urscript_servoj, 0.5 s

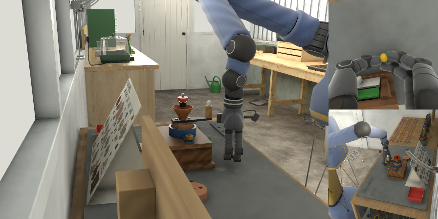R joints 115 15 -122 114 -58 13 119, 654 13 40, -1 0 -100, 40 92 -1, 1, tips 0 -14 159, 15 15 161, -15 3 158. Torso joints 592. Base. Camera 1203 888 487, -33 -91 -27, -94 34 -1
servoj([2.0067, 0.2664, -2.1313, 1.9858, -1.0153, 0.2216, 2.0744])
rq_move(253)
set_thumb([0.000, -0.014, 0.159])
set_index([0.015, 0.015, 0.161])
set_middle([-0.015, 0.003, 0.158])
set_torso([0.592])
set_base([0.000, 0.000, 0.0000])

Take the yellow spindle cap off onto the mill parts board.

servoj([1.9739, 0.2594, -2.1473, 1.9807, -1.0015, 0.1785, 2.0819])
rq_move(255)
set_thumb([0.000, -0.010, 0.157])
set_index([0.015, 0.005, 0.156])
set_base([0.000, 0.000, -0.0002])
